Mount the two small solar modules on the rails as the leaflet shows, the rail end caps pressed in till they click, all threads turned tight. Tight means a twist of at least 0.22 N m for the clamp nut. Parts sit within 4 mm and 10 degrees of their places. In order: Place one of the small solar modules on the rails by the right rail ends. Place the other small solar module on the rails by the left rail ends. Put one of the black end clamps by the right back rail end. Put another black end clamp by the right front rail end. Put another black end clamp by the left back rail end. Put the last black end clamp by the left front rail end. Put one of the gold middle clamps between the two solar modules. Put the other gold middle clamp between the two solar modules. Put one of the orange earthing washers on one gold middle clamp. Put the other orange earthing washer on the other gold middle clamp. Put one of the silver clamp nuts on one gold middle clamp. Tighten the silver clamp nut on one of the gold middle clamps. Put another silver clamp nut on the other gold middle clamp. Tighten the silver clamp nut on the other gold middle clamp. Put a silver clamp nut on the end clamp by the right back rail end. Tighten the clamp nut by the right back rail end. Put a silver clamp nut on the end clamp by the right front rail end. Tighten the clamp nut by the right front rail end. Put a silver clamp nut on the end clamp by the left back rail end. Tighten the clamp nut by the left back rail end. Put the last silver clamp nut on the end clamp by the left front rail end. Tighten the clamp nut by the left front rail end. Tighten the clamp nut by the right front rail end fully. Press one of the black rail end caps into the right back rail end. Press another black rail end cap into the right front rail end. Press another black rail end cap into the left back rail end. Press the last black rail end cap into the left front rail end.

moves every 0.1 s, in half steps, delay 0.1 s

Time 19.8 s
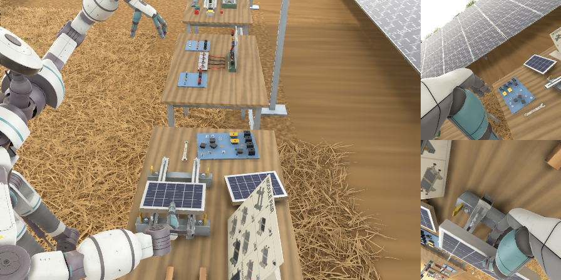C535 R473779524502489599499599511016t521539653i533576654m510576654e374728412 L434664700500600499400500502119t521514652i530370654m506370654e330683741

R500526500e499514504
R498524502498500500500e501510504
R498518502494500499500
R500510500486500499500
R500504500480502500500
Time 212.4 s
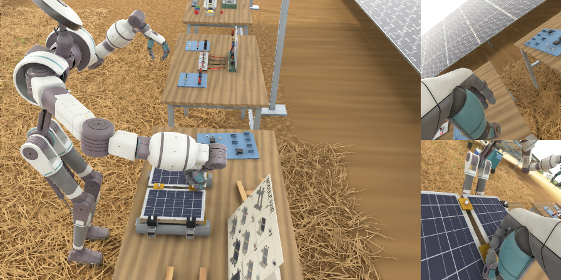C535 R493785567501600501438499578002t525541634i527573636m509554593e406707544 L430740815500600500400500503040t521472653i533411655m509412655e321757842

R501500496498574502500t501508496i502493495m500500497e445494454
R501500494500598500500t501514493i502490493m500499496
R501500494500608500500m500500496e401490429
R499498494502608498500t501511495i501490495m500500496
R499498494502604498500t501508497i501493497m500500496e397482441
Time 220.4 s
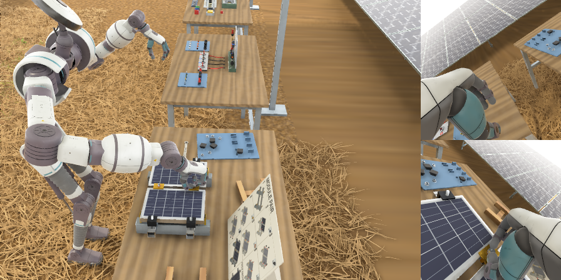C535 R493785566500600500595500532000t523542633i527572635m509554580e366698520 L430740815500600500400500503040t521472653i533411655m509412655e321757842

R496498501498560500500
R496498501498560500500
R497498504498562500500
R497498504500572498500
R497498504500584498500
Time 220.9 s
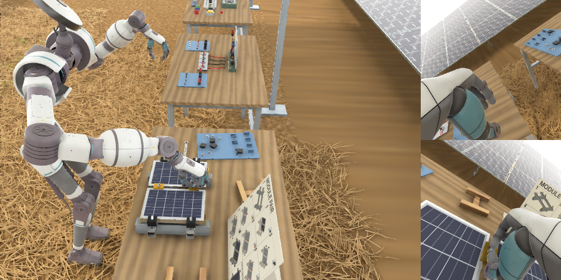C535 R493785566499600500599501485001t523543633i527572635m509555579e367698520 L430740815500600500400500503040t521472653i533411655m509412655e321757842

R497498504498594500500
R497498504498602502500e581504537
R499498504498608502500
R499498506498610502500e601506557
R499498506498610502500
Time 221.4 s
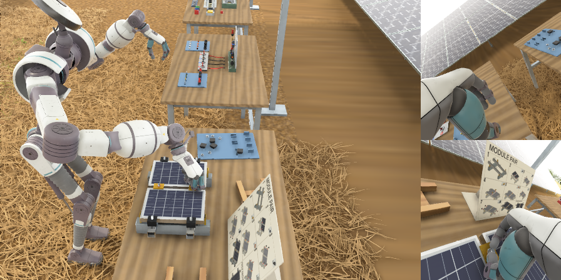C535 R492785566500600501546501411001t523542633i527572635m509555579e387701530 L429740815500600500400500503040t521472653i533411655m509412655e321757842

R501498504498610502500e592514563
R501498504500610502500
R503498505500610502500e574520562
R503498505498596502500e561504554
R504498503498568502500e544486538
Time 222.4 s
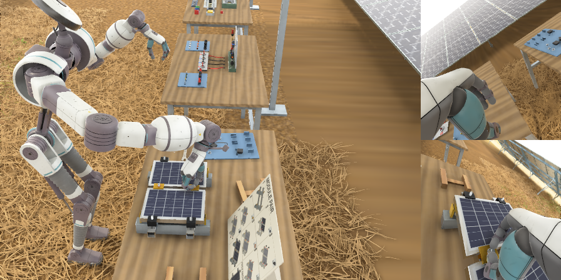C535 R492785567500600500432500427000t523543633i527572635m509555579e409703547 L429740815500600500400500503040t521472653i533411655m509412655e321757842

R504496499500496500500t501504498i501496498
R504494499500486500500t499500500i500499500m500500499e498476498
R502494498498460498500t500499500i500501500m500500499e486462485
R503492496498424498500
R501494496500400498500t500498500i500501499e446468452
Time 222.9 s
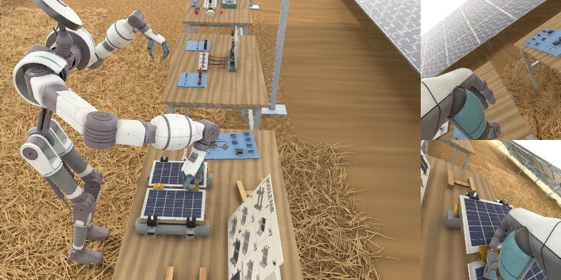C535 R492785567500600500442500418002t523542633i527573636m509555579e409699546 L430740815500600500400500503040t521472653i533411655m509412655e321757842

R499496496500392498500
R499498496498390498500t500498500i500502500
R501500496498390498500m500500502
R503500496500390498500i500502500m500499507
R503500496500390498500t501500500m500498509e400500443
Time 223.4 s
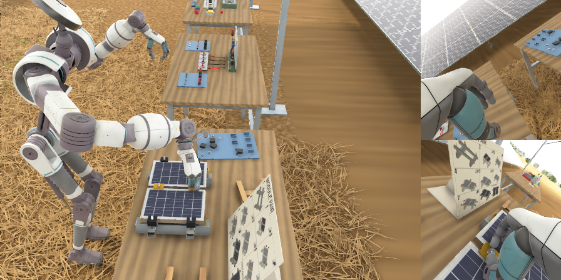C535 R492784566499600500542500409005t523540633i527576635m509555580e386695529 L429740815500600500400500503040t521472653i533411655m509412655e321758842

R500498498502394498500m500499509
R500498498503400496500m500500507
R502498498503408496500e434500472
R502500498502422498500
R504498499504432499500m499501501
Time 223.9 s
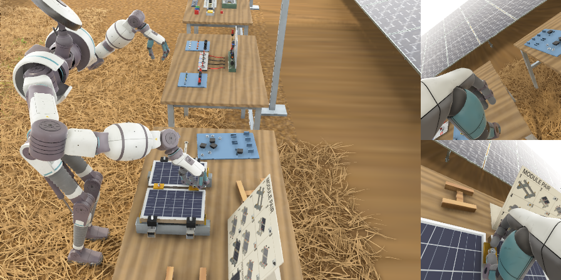C535 R493784566499600499597501476005t524540633i527576635m509554592e369695521 L429740815500600500400500503040t521472653i533411655m509412655e321757842

R502502498504438499500
R502500498502440498500
R503500496502444498500e500494500
R503500496502446500500
R502500498502448500500
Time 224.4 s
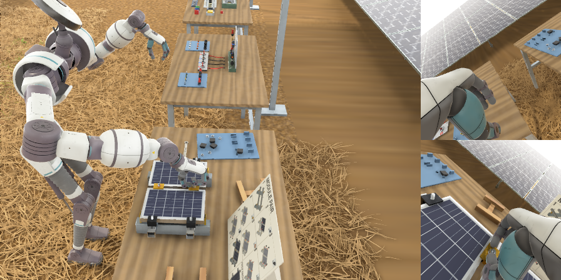C535 R493785566500600499595500530005t524540633i527576635m508554592e367694520 L429740815500600500400500503040t521472653i533411655m509412655e321757842

R502502498502446500500e513528504
R502500498502442500500e519540507
R502500500502438500500e525546511
R502498502500436500500
R500504502500426502500
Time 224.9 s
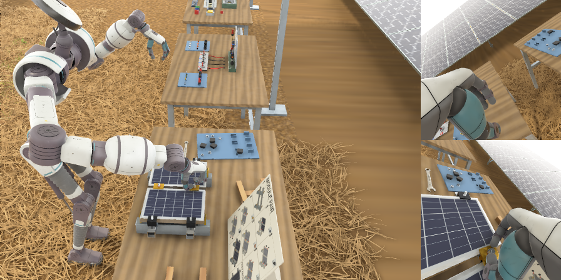C535 R493784566500600500568500574005t524540633i527577635m508554592e373703522 L429740815500600500400500503040t521472653i533411655m509412655e321758842

R504496503500416502500
R502500502500406502500e589518549
R502502502500396502500
R502500502498390502500e609508572
R499506504497390504500
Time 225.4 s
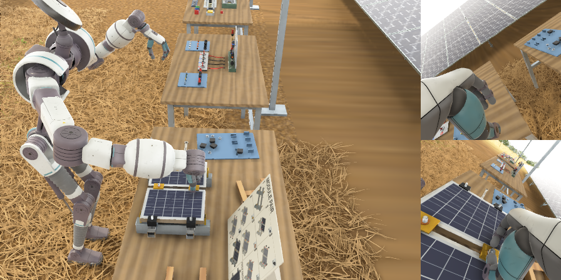C535 R494784567502600501492499600005t524540633i527577635m508554592e394708535 L429740815500600500400500502040t521472653i533411655m509412655e321757842

R499502504495406503500t500504500i500497500e589490569
R498502502495432503500t500505500i500495500
Rt500500499
R498500498497506504500t500499499i501495500
R500502498497546504500t500502498i500498499
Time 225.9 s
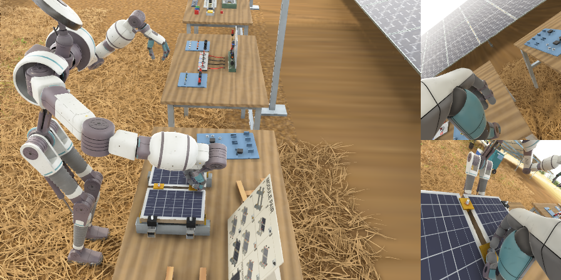C535 R493785567501600501438500578002t524541633i527573636m508554592e406707544 L430740815500600500400500503040t521472653i533411655m509412655e321757842

R501502496498582502500t501508497i501495497m501500497e438496448
R501502494498602500500t502512495i502491494m501500496
R499500494500610498500t502513495i502490494m500500496e398486425
R497500495502608498500i502489494m500500496
R497500495502602498500m500500496
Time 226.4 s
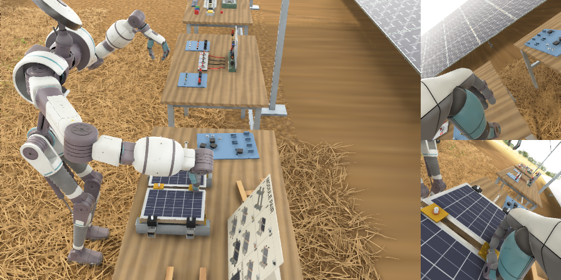C535 R494785567499600499511501599001t524542633i527572635m509555588e386705529 L429740815500600500400500503040t521472653i533411655m509412655e321758842

R497500495502594498500i502488494m500500496e411480453
R496500497503582496500m500500496
R496500497501570496500
R496502499500566498500m500500496
R498502500500562498500e466480486
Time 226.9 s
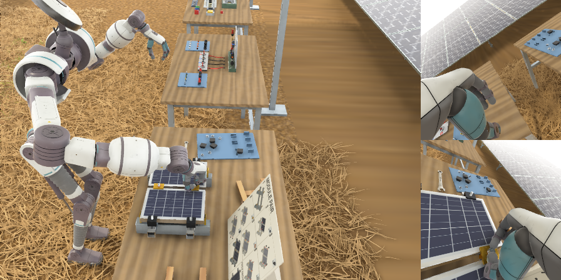C535 R494785566499600500572501569001t523543633i527572636m509555582e372701522 L429740815500600500400500503040t521472653i533411655m509412655e321758842

R498502500500558498500
R498500502500556498500t503512494m500501498
R498500502500558500500
R498500502500558500500
R498500502500560498500
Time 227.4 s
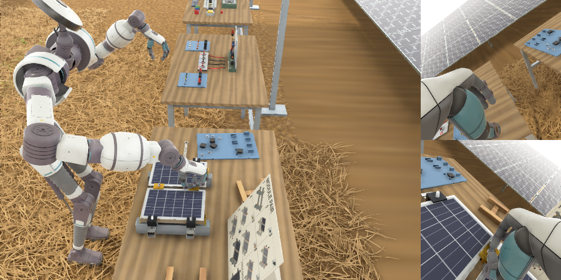C535 R493785566499600500597501523001t524543633i527572636m509556578e366698520 L429740815500600500400500503040t521472653i533411655m509412655e321758842

R497500504498562498500
R497500504498566498500
R499500504498576500500
R499500504500586500500
R499500504500598500500e570502531
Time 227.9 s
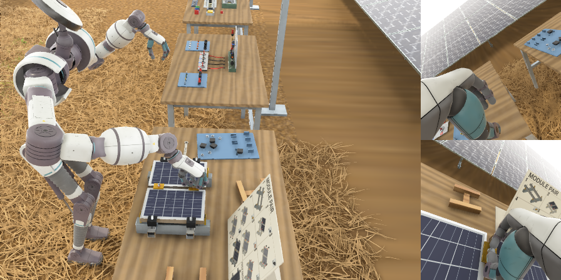C535 R492785566499600501591501458001t524543633i527572636m509556578e372700522 L429740815500600500400500503040t521472653i533411655m509412655e321758842

R499500504498606500500
R501500504498610502500e598504552
R501500504498610502500
R501500504498610502500e596512562
R502500502498610502500
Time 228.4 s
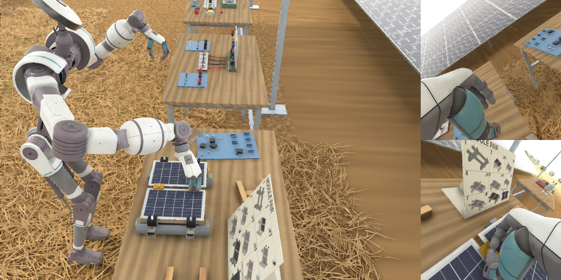C535 R492785566500600502529502404001t524542633i527572636m509556578e389702531 L429740815500600500400500502040t521472653i533411655m509412655e321757842

R504500503498610502500e580522563
R504500503497606504500e569516559
R504500503497584504500e554496548
R504500501498556502500e537484533
R502500498498530500500
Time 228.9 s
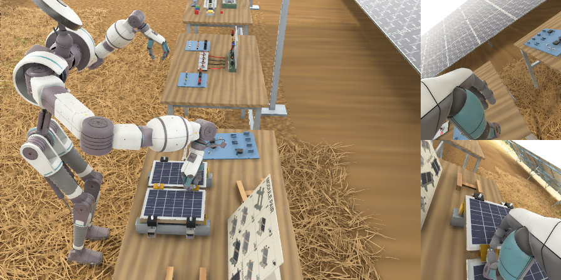C535 R492785567500600501438501421001t524542633i527572636m509556578e409704546 L430740815500600500400500503040t521472653i533411655m509412655e321757842

hold
hold
hold
R502496498500490500500t501507497i501493497e500480498
R503494496500476500500t500501500i500499500e495464493
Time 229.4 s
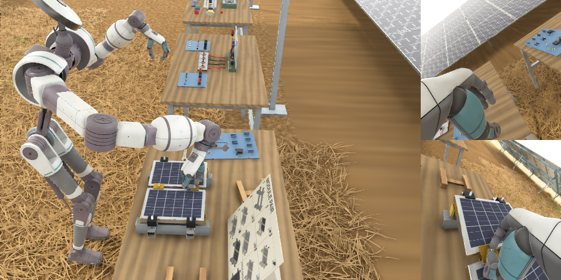C535 R492785567500600500432500427001t524542633i527572636m509556578e409702547 L429740815500600500400500503040t521472653i533411655m509412655e321757842

R501494496500442500500t500499500i500501500
R501496496500410500500e455466459
R499500496498392500500t500498500i500501499
R501498496498390498500t500498500i500501500
R500500498500390498500t500497500i500503500
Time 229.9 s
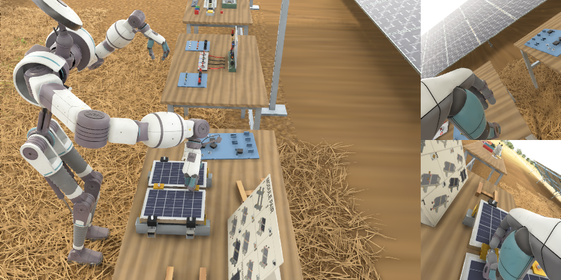C535 R492785566499600500494500400004t524541633i527574636m509556578e398695537 L429740815500600500400500503040t521472653i533411655m509412655e321757842

R501500496500390498500t500498500i499503500m500499504
R500500498500388498500t500499500m500499507e397498439
R500498498502390498500i500501500m500500507
R502498498503396496500t500501500m500500508e409498455
R500500498503404496500m500500507
